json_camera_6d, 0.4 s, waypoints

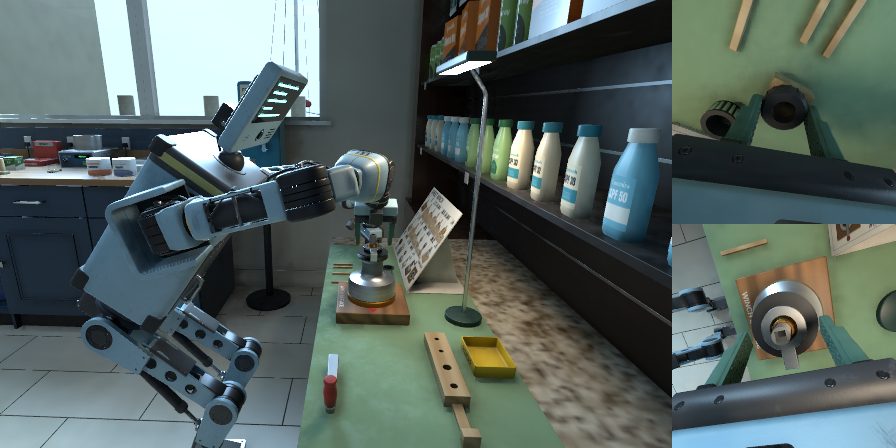R 105 45 1100, 0 85 53, 100 2 -3, 78. L 126 124 1449, 0 96 27, -21 -27 94, 49. Base. Camera 559, 1 -96 -28
{"right": {"position": [0.105, 0.045, 1.100], "rotation": [0.038, -0.532, 0.846, 0.999, 0.022, -0.032], "gripper": 0.078}, "left": {"position": [0.126, 0.124, 1.449], "rotation": [-0.977, 0.055, -0.208, -0.215, -0.267, 0.939], "gripper": 0.049}, "base": [0.000, 0.000, 0.000]}

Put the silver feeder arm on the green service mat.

{"right": {"position": [0.105, 0.061, 1.105], "rotation": [0.033, -0.533, 0.846, 0.999, 0.020, -0.027], "gripper": 0.037}, "left": {"position": [0.126, 0.126, 1.449], "rotation": [-0.977, 0.056, -0.208, -0.215, -0.269, 0.939], "gripper": 0.039}, "base": [0.000, 0.000, 0.000]}
